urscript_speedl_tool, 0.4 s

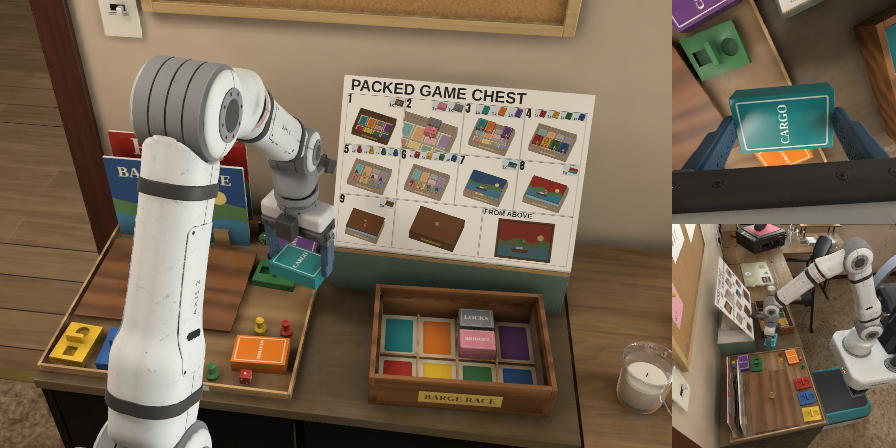R -64 866 950, 1 100 0, 88 -1 -47, 90. Base. Camera 1007, 0 64 77, 100 0 0

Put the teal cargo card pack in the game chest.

speedl(in_tool([0.020, 0.163, -0.066, -0.03, -0.01, 0.68]), a=5)
rq_move(68)
set_base([0.000, 0.000, 0.000])
